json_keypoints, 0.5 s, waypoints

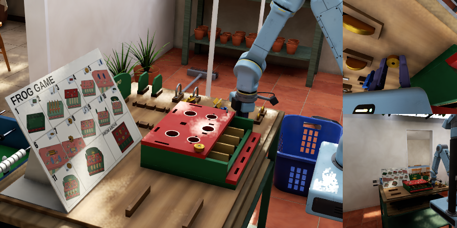R 430 -30 26, 0 0 -100, -65 76 0, 26. Camera 147 1438 730, 31 -85 -42, -93 -36 5
{"arm": {"points": [430.0, -29.8, 145.6, 444.9, -47.4, 25.7, 415.3, -12.5, 25.6]}}

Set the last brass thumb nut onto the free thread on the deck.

{"arm": {"points": [435.8, -15.6, 201.1, 444.9, -20.4, 81.1, 427.2, -11.0, 81.0]}}
